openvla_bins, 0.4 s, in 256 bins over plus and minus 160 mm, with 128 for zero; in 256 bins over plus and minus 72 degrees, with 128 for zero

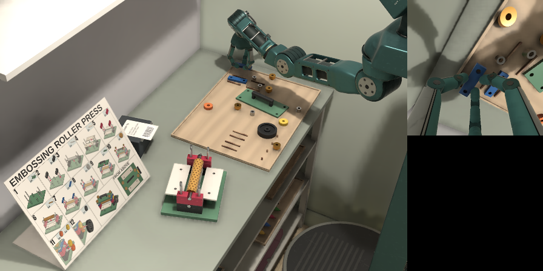R 152 -279 2267, -1 76 65, -41 59 -70, 23, tips 0 -24 153, 16 9 150, -16 9 150. Base. Camera 1303, 1 -76 -65

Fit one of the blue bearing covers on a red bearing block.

126 124 123 128 128 129 15 128 128 128 128 128 128 128 128 128 128 128 128
